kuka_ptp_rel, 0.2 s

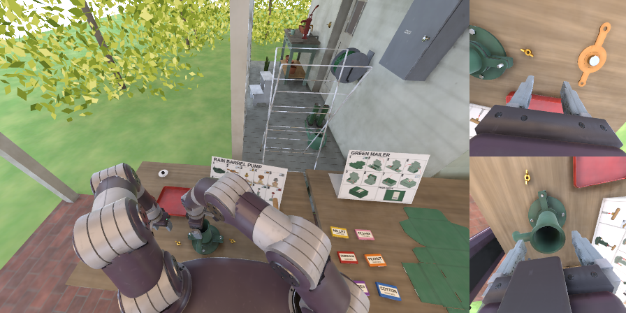R joints -56 44 31 71 0 33 -34, 316 187 190, 0 0 -100, 100 -1 0, 94. L joints 37 27 67 73 0 12 -38, 316 385 115, 0 0 -100, 0 100 0, 55. Torso joints 818. Base. Camera 22 10 955, 69 6 -72, 9 -100 0

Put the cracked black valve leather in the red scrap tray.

R: PTP_REL {A1 0.04, A2 1.56, A3 0.20, A4 -0.86, A5 -0.01, A6 -0.91, A7 -0.03}
L: PTP_REL {A1 -0.03, A2 -0.05, A3 0.05, A4 0.06, A5 0.00, A6 -0.08, A7 0.03}
